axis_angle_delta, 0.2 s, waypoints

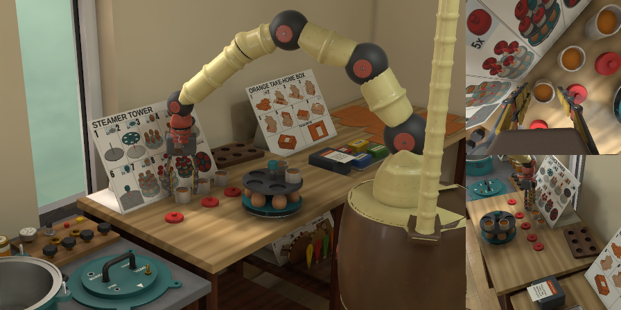R 705 -80 45, 0 0 -100, -97 -26 0, 61. Base. Camera 75 1824 928, 22 -91 -36, -97 -24 0

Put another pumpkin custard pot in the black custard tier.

position: 0.0 0.0 -0.3; rotation: -0.27 -0.96 0.00 0.1
base: 0.0 0.0 0.0
